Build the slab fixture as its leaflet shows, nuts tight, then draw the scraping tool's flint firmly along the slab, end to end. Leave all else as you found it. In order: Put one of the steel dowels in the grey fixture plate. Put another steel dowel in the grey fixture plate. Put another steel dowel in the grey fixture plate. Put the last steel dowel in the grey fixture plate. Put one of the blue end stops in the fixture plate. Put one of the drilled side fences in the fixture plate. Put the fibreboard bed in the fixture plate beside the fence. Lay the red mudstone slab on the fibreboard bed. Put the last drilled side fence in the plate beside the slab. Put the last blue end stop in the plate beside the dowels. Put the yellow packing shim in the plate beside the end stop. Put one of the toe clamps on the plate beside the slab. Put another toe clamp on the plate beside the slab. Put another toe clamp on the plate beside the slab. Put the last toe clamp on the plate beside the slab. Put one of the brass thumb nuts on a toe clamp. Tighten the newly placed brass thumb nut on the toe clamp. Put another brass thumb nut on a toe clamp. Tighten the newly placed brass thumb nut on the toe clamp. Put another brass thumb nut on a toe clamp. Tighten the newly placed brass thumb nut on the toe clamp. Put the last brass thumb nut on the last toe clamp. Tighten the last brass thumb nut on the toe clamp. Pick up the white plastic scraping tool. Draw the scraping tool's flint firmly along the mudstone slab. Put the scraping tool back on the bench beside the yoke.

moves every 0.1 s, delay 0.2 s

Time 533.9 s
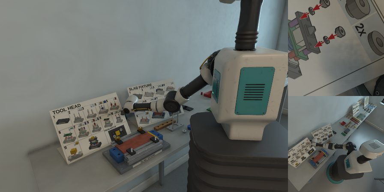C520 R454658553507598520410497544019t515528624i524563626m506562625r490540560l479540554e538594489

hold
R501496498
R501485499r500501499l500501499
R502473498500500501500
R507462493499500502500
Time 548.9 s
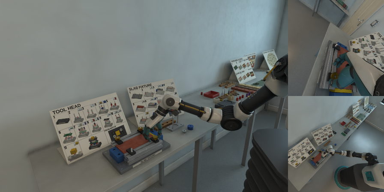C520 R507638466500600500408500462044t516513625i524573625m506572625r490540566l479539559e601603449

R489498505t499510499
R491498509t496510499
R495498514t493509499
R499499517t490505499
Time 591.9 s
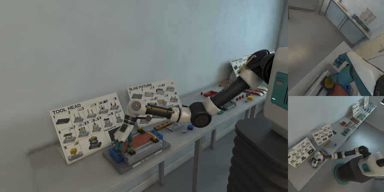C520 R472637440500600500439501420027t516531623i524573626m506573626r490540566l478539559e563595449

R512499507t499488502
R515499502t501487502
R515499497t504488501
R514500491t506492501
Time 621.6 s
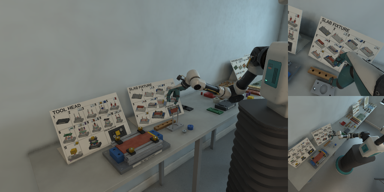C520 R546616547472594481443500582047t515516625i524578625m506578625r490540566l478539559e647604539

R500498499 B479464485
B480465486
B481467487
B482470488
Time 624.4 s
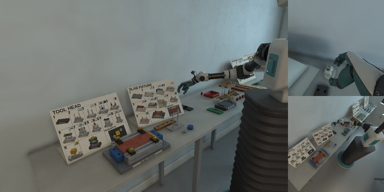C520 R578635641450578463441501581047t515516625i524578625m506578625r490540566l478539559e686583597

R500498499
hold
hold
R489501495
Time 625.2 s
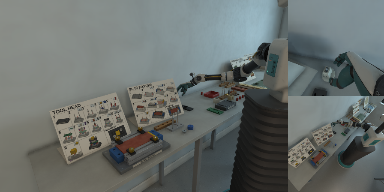C520 R574639643448577462441500581047t515516625i524578625m506578625r490540566l478539559e678588593

R490526495
R500525498
R501517499
R501508499
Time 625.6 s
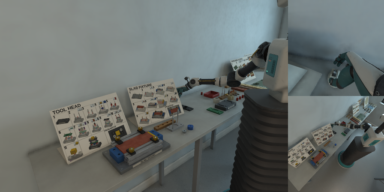C520 R564647640447577464443500582047t515516625i524578625m506578625r490540566l478539559e665593586

hold
hold
hold
hold
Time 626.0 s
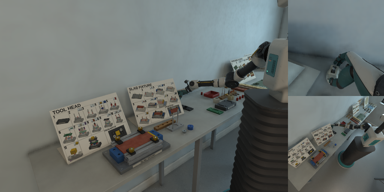C520 R564653640447577464443500582047t515516625i524578625m506578625r490540566l478539559e661594584

R501497498
R502497498
R503496498
hold
R501497498
hold
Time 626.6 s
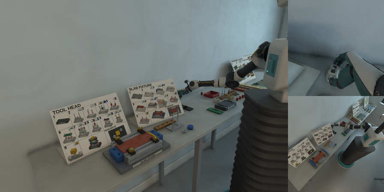C520 R564652640447577464443500582047t515516625i524578625m506578625r490540566l478539559e663594584

hold
Rt500507500i500495500m500495500
hold
Ri500495500m500495500
Rt500505500i500495500m500495500
Rt500504500i500495500m500495500
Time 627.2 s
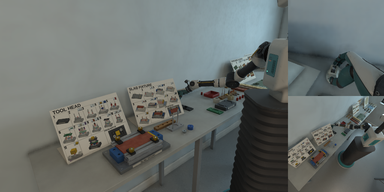C520 R564652640447577464443500582039t515520625i524575625m506574625r490540566l478539559e663594584

Rt500504500i500495500m500495500
Rt500499500i500498500m501500500
Rt501511497i499496499m500495498r500500499
Rt502523493i498490497m500490496r500500497l500500497
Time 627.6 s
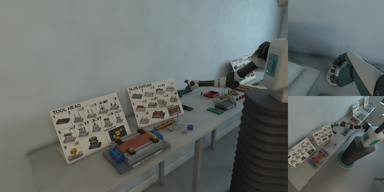C520 R564652640447577464443500582032t515523625i524569626m506570626r490540566l478539559e663594584

Rt503533488i498485495m499485494l501500497
Rt503530489r500500497
Rr500500497l501501498
Rl501501498
Ri498485496r500500497l500500498
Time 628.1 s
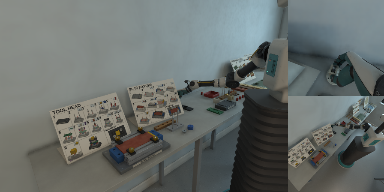C520 R564652640447577464443500582028t515526624i524569625m506569625r490540561l479540555e663594584

Rr500500497l500500498
hold
Rr500501498l500501498
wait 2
R503484495501497498500r499501498l500501499
R505472492503495495500
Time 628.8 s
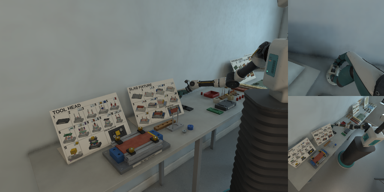C520 R564652640447577464443500582028t515526624i523569625m506569625r490540558l479541552e663594584

R508468489506492493500
R509475487506490492500r500502499l500500499
R509479486507489491500
R508480486507489491500
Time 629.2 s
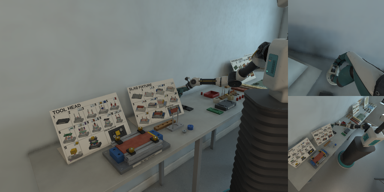C520 R566645637453581464439499579028t515526624i523569625m506569625r490541556l478542551e669593587

R509481486508489491500
R509481487508489492500
R509481486508489492500
R509481485508489492500
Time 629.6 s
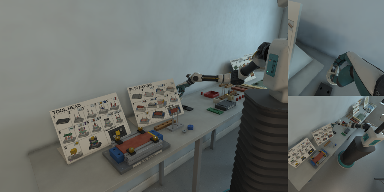C520 R571638633468589468428499569028t515526624i523569625m506569625r490543556l478542551e674591590

R508481485509489492500
R508481485509489493500
R507481484509489493500
R508482484509489494500
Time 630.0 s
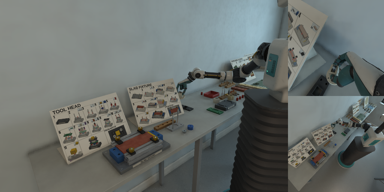C520 R575631628482595476418499557028t515526624i523569625m506569625r490543556l478542551e678588593

R507482484510489494500
R506482483510489494500t502529490
R504481482510489495500
R504482482510489495500
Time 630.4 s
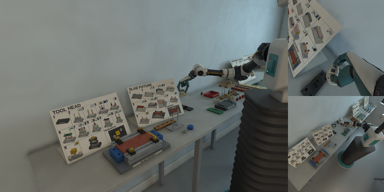C520 R579625623493599487410499545028t515526624i523569625m506569625r490543556l478542551e682584596

R504482481511489495500
R503483480511489496500
R502482479511489497500
R501483479511489497500
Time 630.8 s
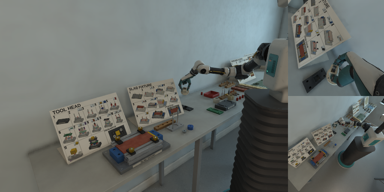C520 R581618617500600502405499530028t515526624i523569625m506569625r490543556l478542551e683583597

R501482478511489497500
R500482478511489497500
R500483477511489498500
R499484479511490498500
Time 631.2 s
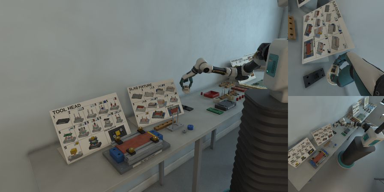C520 R582612610502598517401499516028t515526624i523569625m506569625r490543556l478542551e683585596

R499489486507494499500
R499494493
hold
hold
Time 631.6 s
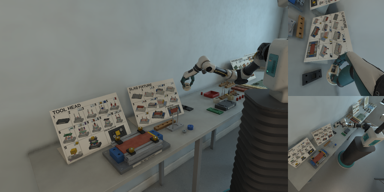C520 R582606603500595531400499503028t515526624i523569625m506569625r490543556l478542551e680591591

hold
hold
hold
R498499498
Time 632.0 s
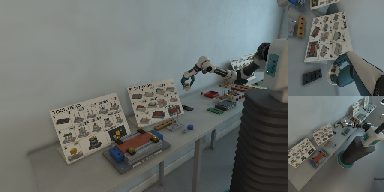C520 R582606603500595531400499503028t515526624i523569625m506569625r490543556l478542551e680591591

R498500498
hold
hold
hold
B500501500
